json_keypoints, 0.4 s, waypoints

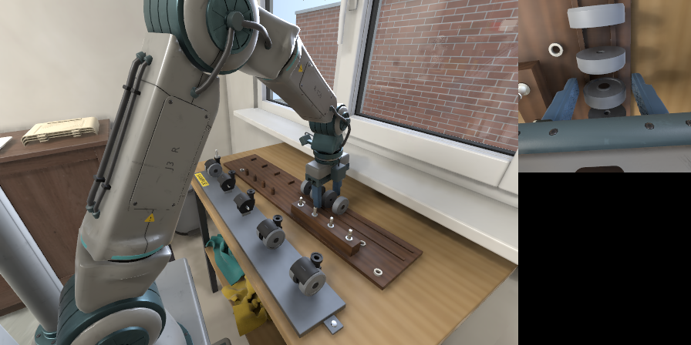R 555 148 38, 14 2 -99, 98 14 14, 64. Camera 161 -264 407, 37 80 -47, 90 -43 -3
{"arm": {"points": [538.7, 145.4, 157.3, 514.1, 141.9, 32.7, 596.2, 153.7, 44.3]}}

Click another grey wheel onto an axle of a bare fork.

{"arm": {"points": [538.6, 145.5, 161.8, 527.7, 143.9, 39.1, 582.3, 151.8, 46.8]}}
